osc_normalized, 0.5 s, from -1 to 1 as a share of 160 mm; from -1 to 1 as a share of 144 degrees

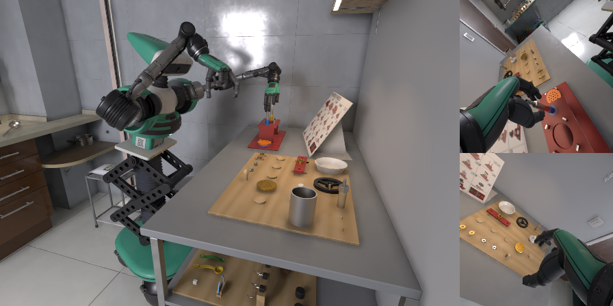R 471 -238 329, 5 0 -100, 100 0 5, 79, tips 15 0 124, 24 93 126, 7 94 125, -10 40 66, -21 39 60. L 554 273 194, 0 0 -100, -5 100 0, 24, tips 15 -27 124, 23 -66 125, 6 -66 125, -10 -41 63, -22 -40 56. Base. Camera 766 -1090 447, -28 90 -35, 95 30 0

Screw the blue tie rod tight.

[0.000, 0.000, 0.000, 0.000, 0.000, 0.000, -0.65, 0.000, 0.000, 0.000, 0.000, 0.000, 0.000, 0.000, 0.000, 0.000, 0.000, 0.000, 0.000, 0.000, 0.000, 0.000, 0.002, 0.005, -0.002, -0.001, -0.001, 0.280, 0.49, 0.000, 0.000, 0.000, 0.000, 0.000, 0.000, 0.000, 0.000, 0.000, 0.001, -0.001, 0.007, 0.007, 0.001, 0.019, 0.000, 0.000, 0.000]
